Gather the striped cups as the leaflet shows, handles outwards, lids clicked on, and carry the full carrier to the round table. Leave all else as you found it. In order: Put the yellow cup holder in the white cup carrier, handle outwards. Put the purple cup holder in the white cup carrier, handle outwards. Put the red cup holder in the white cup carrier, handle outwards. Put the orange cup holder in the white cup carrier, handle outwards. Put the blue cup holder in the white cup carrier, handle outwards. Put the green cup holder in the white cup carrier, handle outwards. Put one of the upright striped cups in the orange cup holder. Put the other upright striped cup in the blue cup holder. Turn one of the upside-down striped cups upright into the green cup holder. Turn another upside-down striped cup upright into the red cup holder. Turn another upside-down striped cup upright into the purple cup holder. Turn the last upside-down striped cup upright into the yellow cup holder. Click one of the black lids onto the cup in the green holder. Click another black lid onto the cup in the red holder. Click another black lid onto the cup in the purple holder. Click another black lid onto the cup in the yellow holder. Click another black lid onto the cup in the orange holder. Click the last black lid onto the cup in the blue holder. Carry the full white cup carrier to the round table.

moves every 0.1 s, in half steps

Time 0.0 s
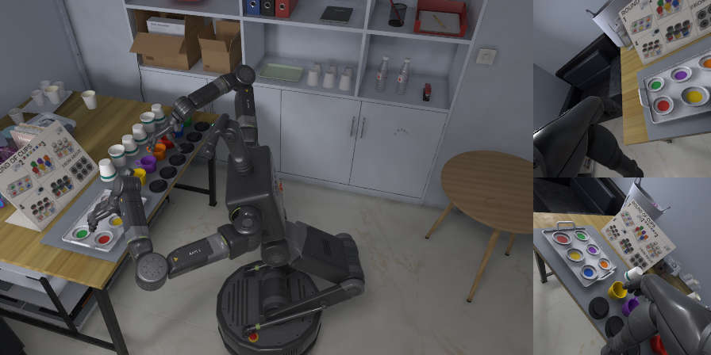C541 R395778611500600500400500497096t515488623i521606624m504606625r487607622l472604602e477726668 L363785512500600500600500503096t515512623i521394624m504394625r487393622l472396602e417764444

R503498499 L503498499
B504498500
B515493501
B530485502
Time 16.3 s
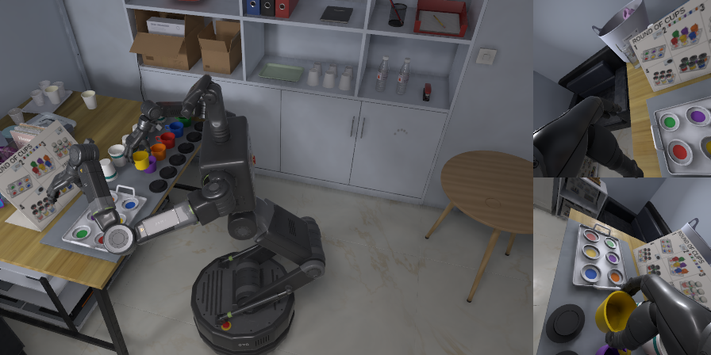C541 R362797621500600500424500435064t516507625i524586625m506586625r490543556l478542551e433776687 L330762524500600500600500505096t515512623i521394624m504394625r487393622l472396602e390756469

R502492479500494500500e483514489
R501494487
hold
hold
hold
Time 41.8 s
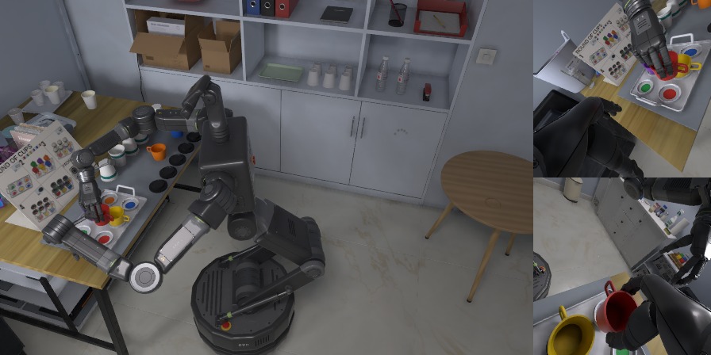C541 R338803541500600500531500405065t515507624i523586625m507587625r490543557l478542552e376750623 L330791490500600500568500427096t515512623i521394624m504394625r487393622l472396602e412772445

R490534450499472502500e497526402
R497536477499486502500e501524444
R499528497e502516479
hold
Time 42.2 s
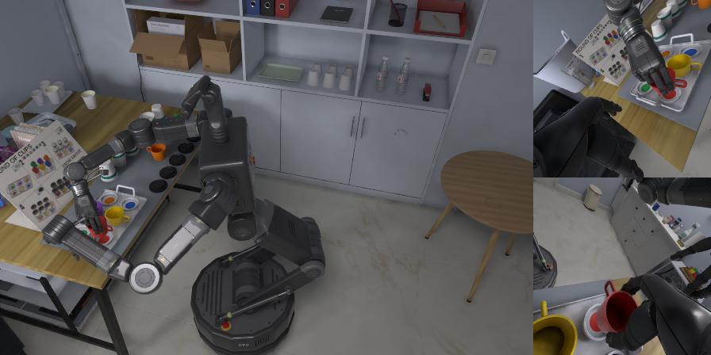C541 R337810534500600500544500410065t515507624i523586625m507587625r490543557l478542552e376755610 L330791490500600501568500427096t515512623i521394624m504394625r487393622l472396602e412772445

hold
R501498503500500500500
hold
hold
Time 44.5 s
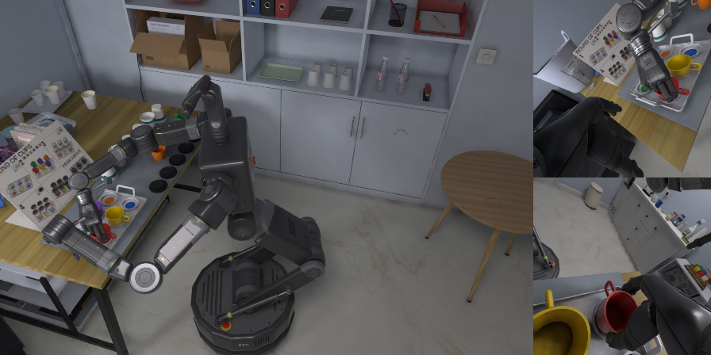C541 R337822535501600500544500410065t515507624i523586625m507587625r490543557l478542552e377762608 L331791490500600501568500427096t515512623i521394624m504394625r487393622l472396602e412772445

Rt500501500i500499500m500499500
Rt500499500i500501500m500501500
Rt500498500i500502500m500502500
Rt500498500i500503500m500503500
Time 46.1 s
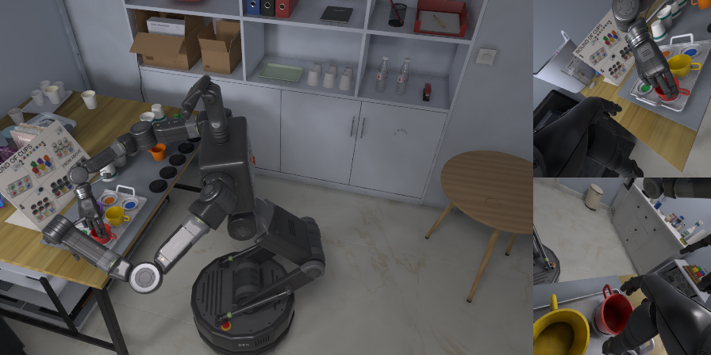C541 R337815538501600500544500410089t515494624i524599625m507598625r490541565l479539559e376757613 L330791490500600501568500427096t515512623i521394624m504394625r487393622l472396602e412772445

R522468593500502500500r500499501e504480606
R528488611e515494616
R529494618e524496614
R529496618e531498608
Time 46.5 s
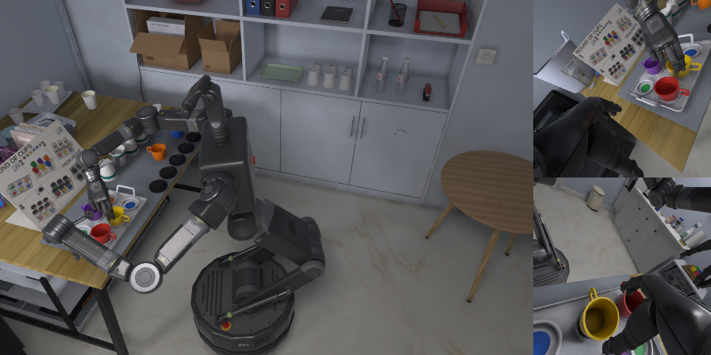C541 R342810558500600500543500410089t515494624i524599625m507598625r490540566l479539560e379754636 L330791490500600501568500427096t515512623i521394624m504394625r487393622l472396602e412772445

R528498615e537498600
R529500614501502498500e543500596
R528498615e549498592
R529498618e553498587
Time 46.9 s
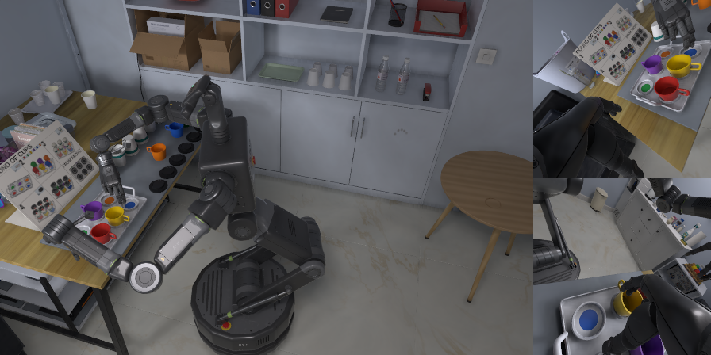C541 R348810582501600501542500409089t515494624i524599625m507598625r490540566l479539560e387754656 L331791490500600501568500427096t515512623i521394624m504394625r487393622l472396602e412772445

R528498615500500500500e556494579
R529500614
R528500615500502500500
R527498613
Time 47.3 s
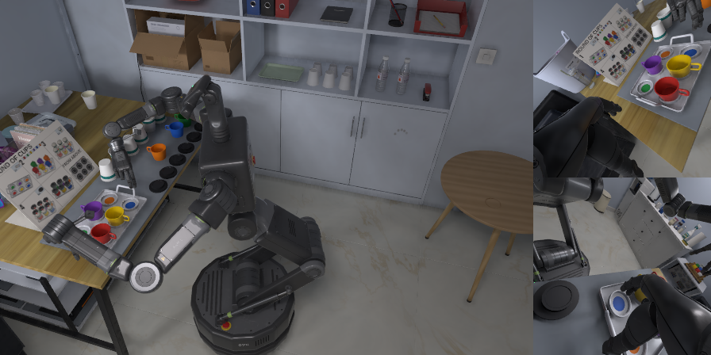C541 R353810605500600500541500409089t515494624i524599625m507598625r490540566l479539560e400753672 L331791490500600501568500427096t515512623i521394624m504394625r487393622l472396602e412772445

R526498615e561490556
R527498613
R528498615501502498500
R529498614
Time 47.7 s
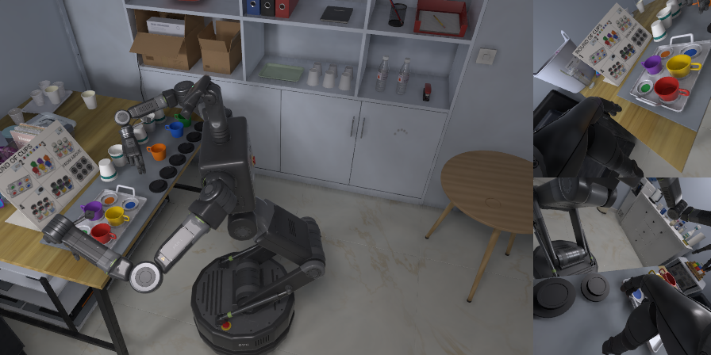C541 R357810625500600500541500409089t515494624i524599625m507598625r490540566l479539560e412752683 L331791490500600500568500427096t515512623i521394624m504394625r487393622l472396602e412772445

R529498614
R528498615
R527498613502502501500e547490524
R527498607e542488519
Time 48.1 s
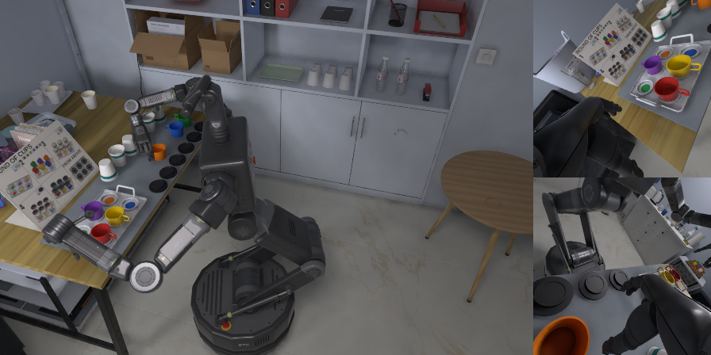C541 R364811652500600500539500408089t515494624i524599625m507598625r490540566l479539560e424751689 L331791490500600500568500427096t515512623i521394624m504394625r487393622l472396602e412772445

R524496594
R520498577
R514498556500500500500
R510498532
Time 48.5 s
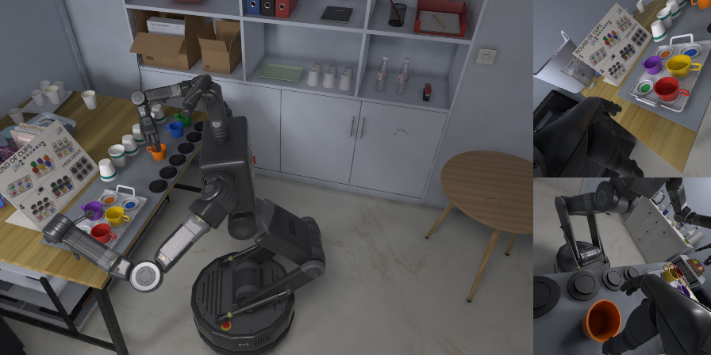C541 R367810668500600500539500408089t515494624i524599625m507598625r490540566l479539560e429750691 L331791490500600500568500427096t515512623i521394624m504394625r487393622l472396602e412772445

R505496513
hold
hold
hold
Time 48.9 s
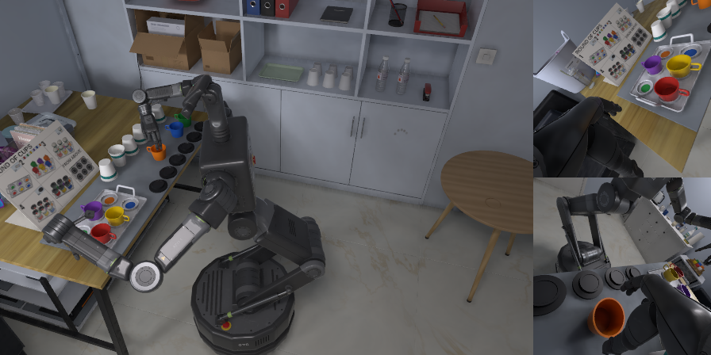C541 R368810670500600500539500408089t515494624i524599625m507598625r490540566l479539560e429750692 L330791490500600500568500427096t515512623i521394624m504394625r487393622l472396602e412772445

hold
hold
R502498494
R500498494
hold
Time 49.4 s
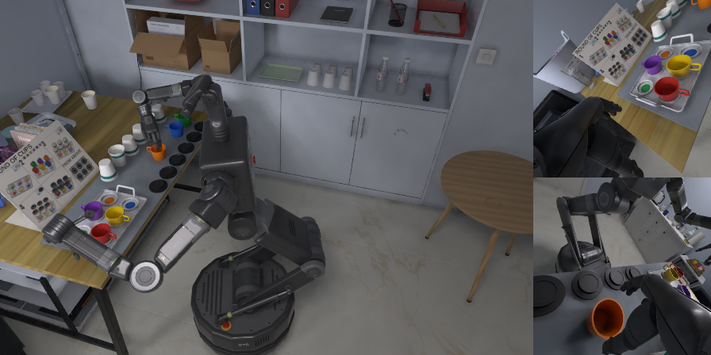C541 R368810669500600500539500408089t515494624i524599625m507598625r490540566l479539560e429750692 L331791490500600500568500427096t515512623i521394624m504394625r487393622l472396602e412772445

hold
hold
R503512499
R504526502
R504542502
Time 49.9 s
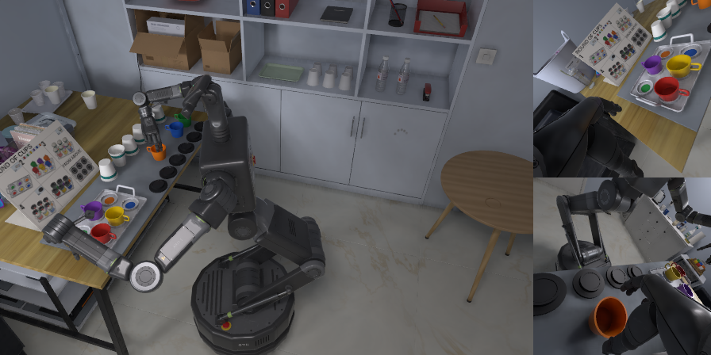C541 R368814670500600500539500408089t515494624i524599625m507598625r490540566l479539560e429751691 L331791490500600500568500427096t515512623i521394624m504394625r487393622l472396602e412772445

R502548501
R503544499
R503532499
R503516499
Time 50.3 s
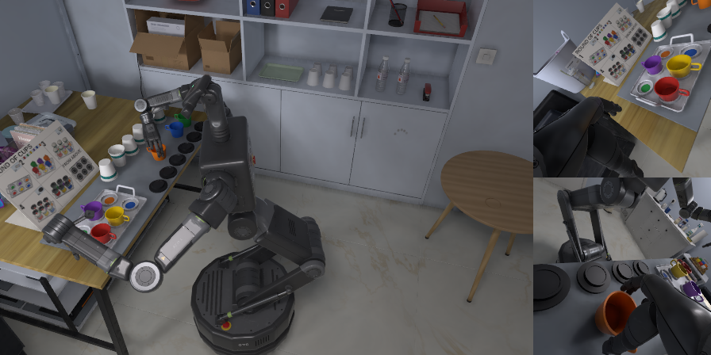C541 R368823670500600500539500408089t515494624i524599625m507598625r490540566l479539560e428753691 L330791490500600500568500427096t515512623i521394624m504394625r487393622l472396602e412772445

hold
hold
Rt500503500i500497500m500497500
Rt500509500i500491500m500491500
Rt500512500i500488500m500488500
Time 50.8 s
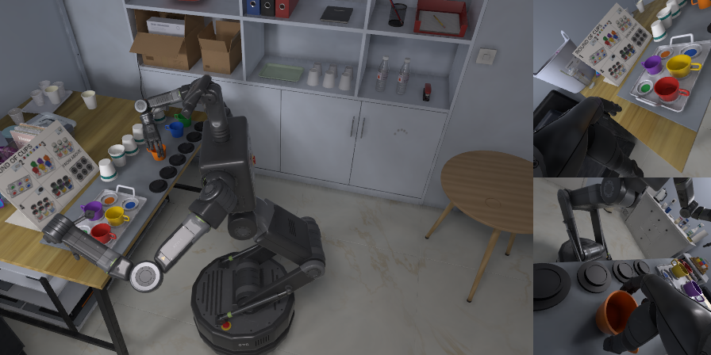C541 R368823670500600500539500408076t515501624i524592625m507592625r490540566l479539560e428753691 L331791490500600500568500427096t515512623i521394624m504394625r487393622l472396602e412772445

Rt500506500i500498500m500497500
Rt501519499i500491500m500491499r500500498l500500498
Rt502532496i499485499m499484497r500500497
R503494499t502537494i499481499m499480497l501500497
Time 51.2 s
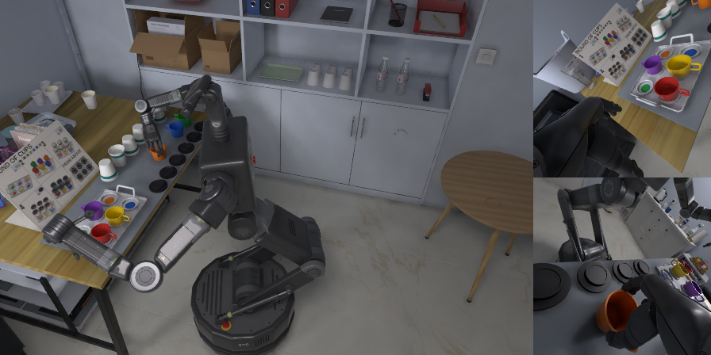C541 R368823670500600500539500408063t516509624i524587625m506588625r490540564l479539558e428753691 L331791490500600500568500427096t515512623i521394624m504394625r487393622l472396602e412772445

R501480498t501530496i499485500m500484498r500500497
R499464493t501524497i499487499m500486498r500500497l501501497
R486454470t500517498i499491499m500490499r500500497
R472454443t500512499i500494500m500493500r500500497l500500498e478488491
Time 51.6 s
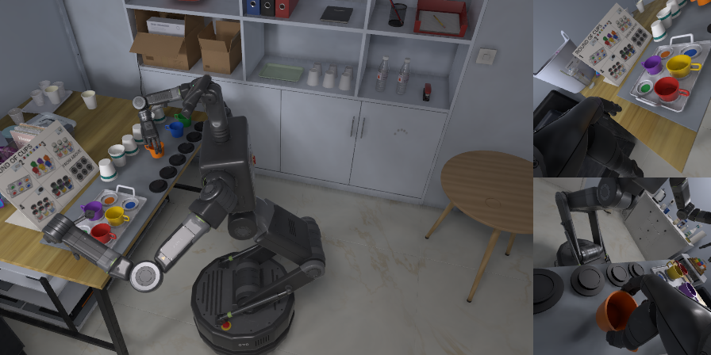C541 R366816666500600500539500408062t515509625i523585625m506586625r491540560l479540555e428752691 L331791490500600500568500427096t515512623i521394624m504394625r487393622l472396602e412772445

R458460418t500509500i500496500m500495500r500500497l500500498e456492482
R452468402500498500500t500507500i500498500m500496500l500500498e443496474
R448474396t500505500r499501499l500501499
R448476396i500498500r499502500
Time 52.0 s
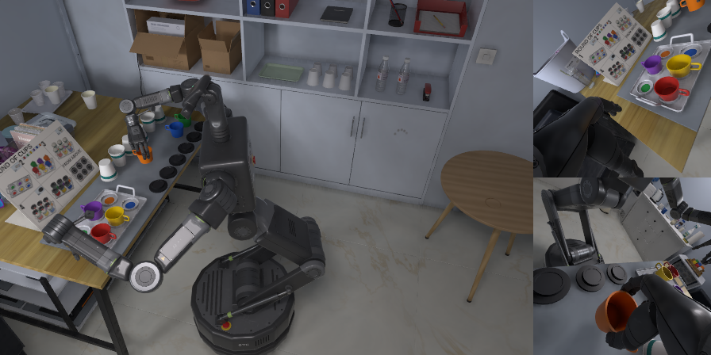C541 R356811647500600500540500408065t515507625i524586625m506587625r490541558l479540553e417751686 L330791490500600500568500427096t515512623i521394624m504394625r487393622l472396602e412772445

R448476396t500509500i500497500m500495499
R448476396500498500500t501511500i500496500m500494499r500502499l500501499
R447478398t501512499i499495500e427496442
R445482397499498502500r500501498e432494439
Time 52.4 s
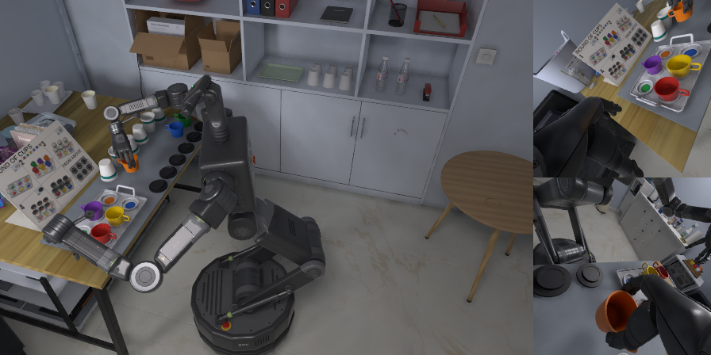C541 R345807627501600500541500409064t515507624i524586625m506587625r490543557l478541552e403752676 L330791490500600500568500427096t515512623i521394624m504394625r487393622l472396602e412772445

R448488396l500500499e434496434
R448492396t500509500i500496500e434502425
R446492395500498500500t500507500i500497500m500495500e436500413
R449498399t500505500i500498500m500496500r500500501l501500501
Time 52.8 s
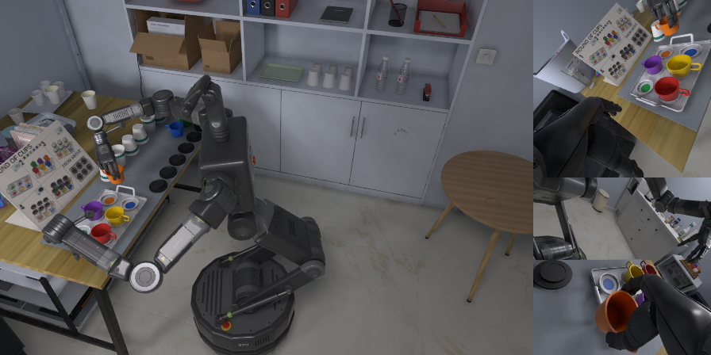C541 R334805605501600500542500409065t515507624i524586625m506587625r490543556l478541551e390751661 L331791490500600500568500427096t515512623i521394624m504394625r487393622l472396602e412772445

R454504407501498503500t500505500i500499500m500497500r500499503l501499502
R460510423t500504500r500499503l501499503
R476520453t500505500i500498500r500499503
R489526478t500507500m500496499
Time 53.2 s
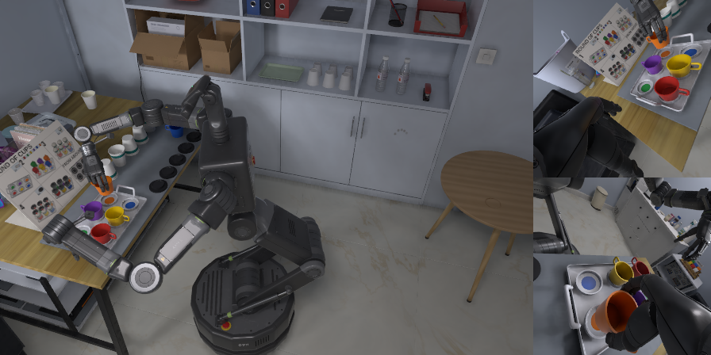C541 R326809592500600501542500409066t515506624i524586625m506587625r490542560l479540554e382753645 L330791490500600501568500427096t515512623i521394624m504394625r487393622l472396602e412772445

R499520497t500508500i500497500m500495499r499500500
Rr500500499l500500499
Rr500501498
Ri499497500m500496500
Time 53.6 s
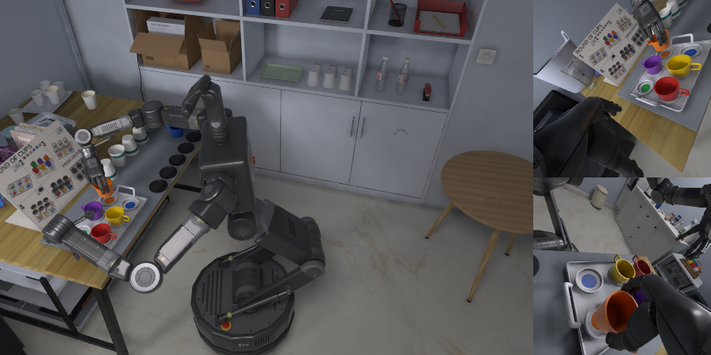C541 R326811591500600500542501409065t515506624i524586625m506587625r490542559l478540553e381755644 L331791490500600500568500427096t515512623i521394624m504394625r487393622l472396602e412772445

hold
hold
hold
R503498503
hold
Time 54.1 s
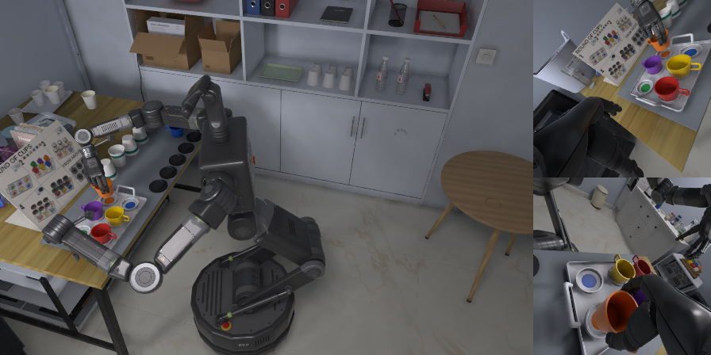C541 R326811592500600500542501409065t515506624i523586625m506587625r490542558l478540553e382755644 L331791490500600501568500427096t515512623i521394624m504394625r487393622l472396602e412772445

hold
hold
R504514502497500503500
R506532502495500507500
R507540503e507518509
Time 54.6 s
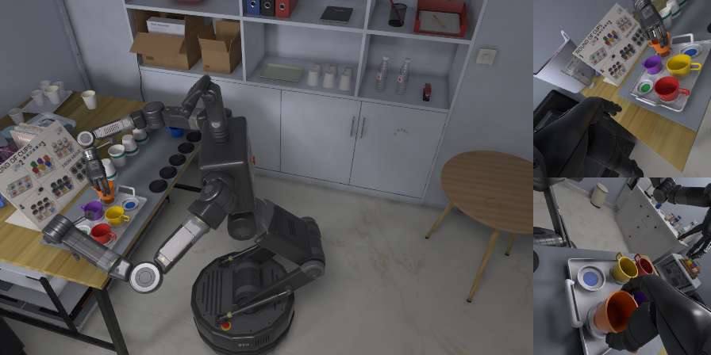C541 R327815592497600499542500409065t515506624i523586625m506587625r490542558l478540553e382757646 L330791490500600501568500427096t515512623i521394624m504394625r487393622l472396602e412772445

R504536502496500505500e503514503
R502532501
R502530501
R502516501
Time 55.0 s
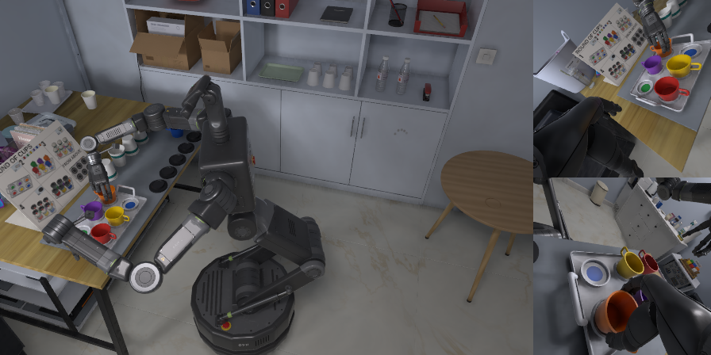C541 R327822592496600497542499409065t515506624i523586625m506587625r490542558l478540553e383759646 L330791490500600501568500427096t515512623i521394624m504394625r487393622l472396602e412772445

hold
hold
hold
Rt500504500i500499500m500498500
Rt499500500i500499500m500499500
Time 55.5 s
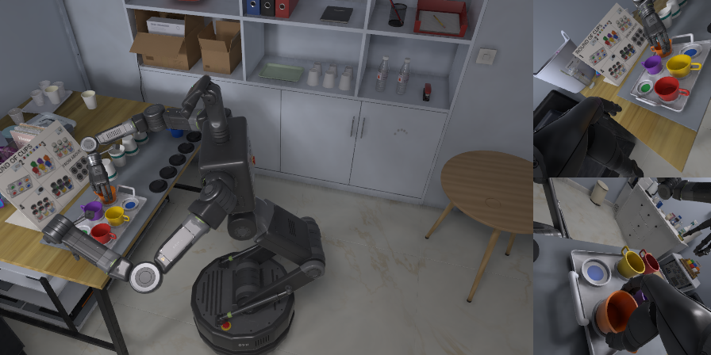C541 R327822592496600497542499409066t515506624i523586625m506587625r490542558l478540553e383760646 L331791490500600501568500427096t515512623i521394624m504394625r487393622l472396602e412772445

Rt500499500i500501500m500501500
Rt500498500i500502500m500502500
Rt500498500i500503500m500503500
Rt500497500i500503500m500503500
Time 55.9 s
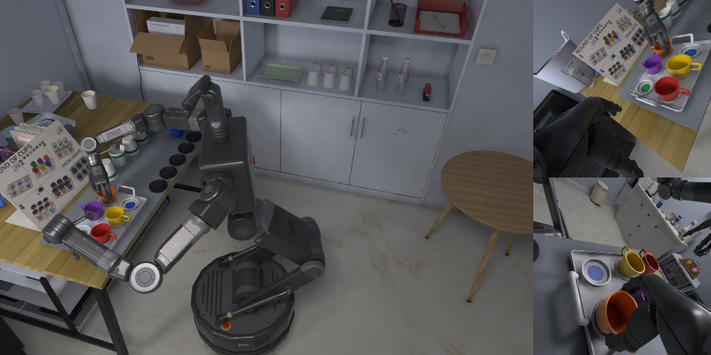C541 R327822592496600497542499409071t515504624i523589625m506590625r490542558l478540553e383760646 L331791490500600501568500427096t515512623i521394624m504394625r487393622l472396602e412772445

Rt500492500i500508500m500508500r500499502l500500502
Rt500491500i500509500m500508500r500499504l500499504
Rt500494500i500507500r500500504
Rr500501503l501499504
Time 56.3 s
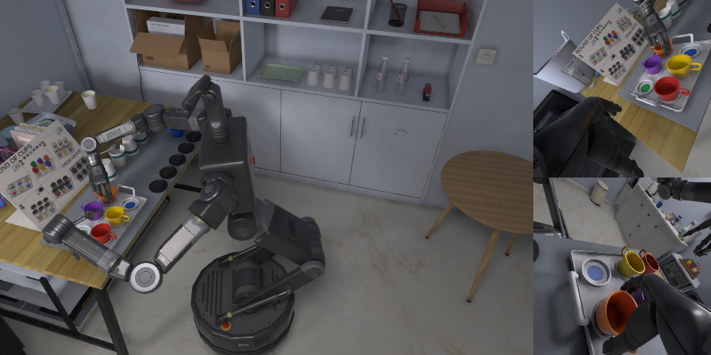C541 R327822592496600497542499409089t515495624i524599625m506598625r490542562l478539557e383760646 L331791490500600501568500427096t515512623i521394624m504394625r487393622l472396602e412772445

Rr500500502l501500502
Rr500500502l500500502
R502488501r500499501l500500501
R502472501r500499501
R506454511500508500500r500499501
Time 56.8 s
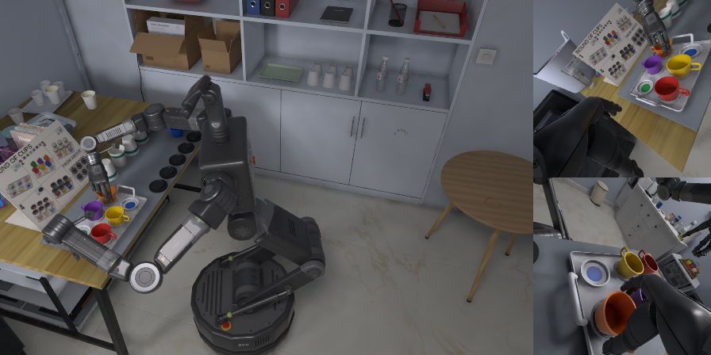C541 R327820592496600497542499409089t515495624i524599625m506598625r490541565l478539559e383759646 L330791490500600501568500427096t515512623i521394624m504394625r487393622l472396602e412772445

R516444530500520500500
R525450556500534500500r500499501
R534468575500546500500e560476601
R539486583499554497500e571480601
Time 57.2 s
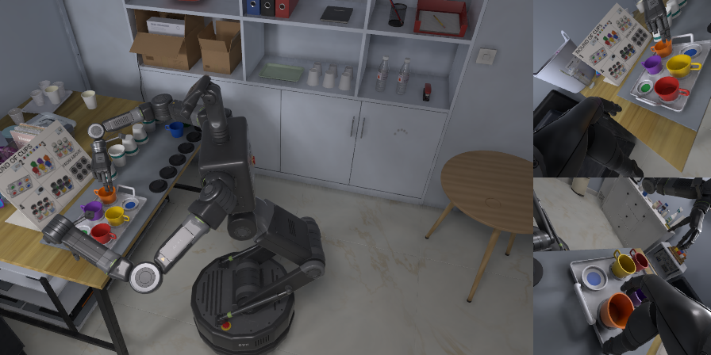C541 R331811601495600499522500402089t515495624i524599625m506598625r490540566l479539559e391754662 L331791490500600501568500427096t515512623i521394624m504394625r487393622l472396602e412772445

R540494586499556497500
R539498583499556497500
R538498585500558500500
R539498583500556500500
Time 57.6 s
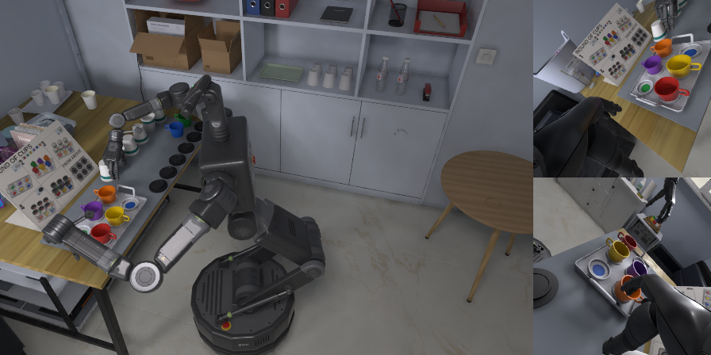C541 R338810618496600500482499402089t515495624i524599625m506598625r490540566l479539559e408752680 L331791490500600500568500427096t515512623i521394624m504394625r487393622l472396602e412772445

R539498583500556500500
R539498583499556497500
R539498583499556497500
R539498583501556498500
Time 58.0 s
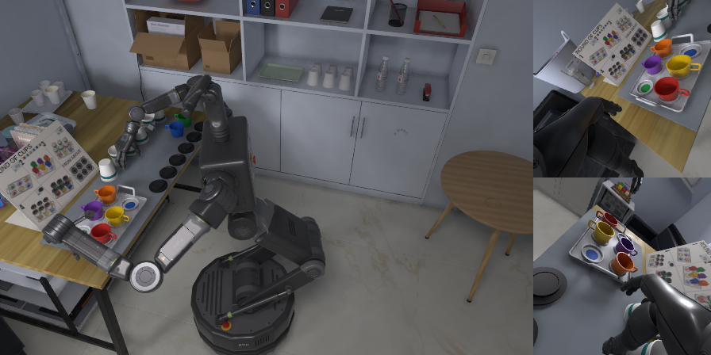C541 R346810636497600501445499416089t515495624i524599625m506598625r490540566l479539559e427749691 L331791490500600500568500427096t515512623i521394624m504394625r487393622l472396602e412772445

R537498583500556500500
R538498585500556500500
R538498585500556500500
R539496583500556500500
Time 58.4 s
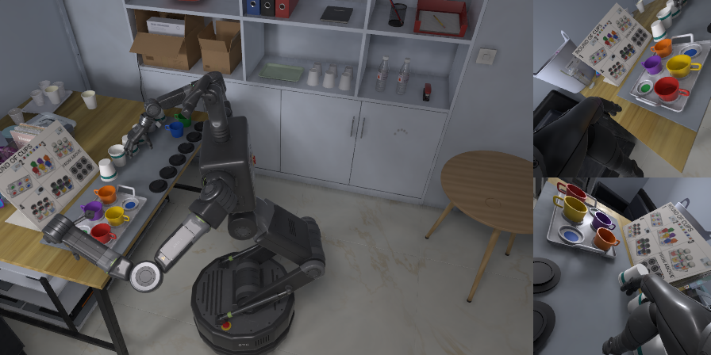C541 R353811653498600502417499444089t515495624i523599625m506598625r490540566l479539559e444747696 L331791490500600500568500427096t515512623i521394624m504394625r487393622l472396602e412772445

R539496583498556499500
R537498583498556499500
R539498583499556497500e563496504
R537498583501556498500e558500500
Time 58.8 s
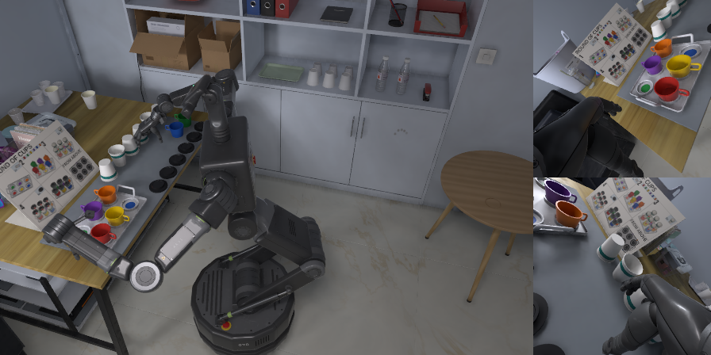C541 R361811670499600501402500480089t515495624i523599625m506598625r490540566l479539559e458746697 L331791490500600500568500427096t515512623i521394624m504394625r487393622l472396602e412772445

R537498583500556500500e557500498
R539498583500556500500e547498496
R539498583500556500500e541498495
R538496585500558500500e535500495
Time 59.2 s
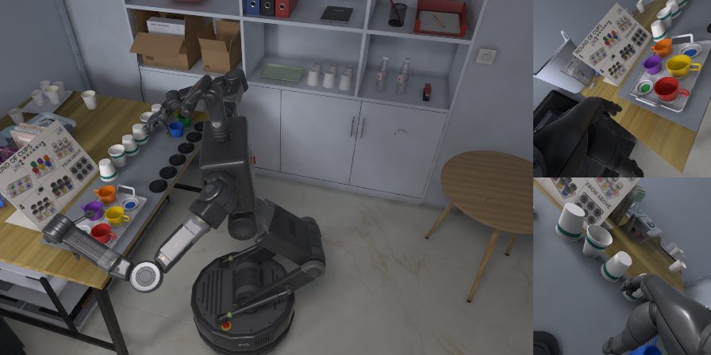C541 R369810687500600501402500519089t515495624i523599625m506598625r490540566l479539559e468746696 L331790490500600500568500427096t515512623i521394624m504394625r487393622l472396602e412772445

R539498583500558500500
R539498583500556500500
R539498583500556500500
R536496580500554500500
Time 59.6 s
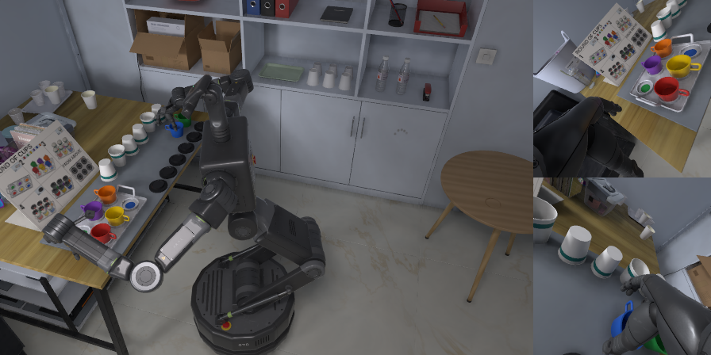C541 R376810705500600500417500556089t515495624i523599625m506598625r490540566l479539559e474745695 L331791490500600500568500427096t515512623i521394624m504394625r487393622l472396602e412772445

R531496571500550500500
R526496556500540500500
R520498541500528500500
R512498524500516500500
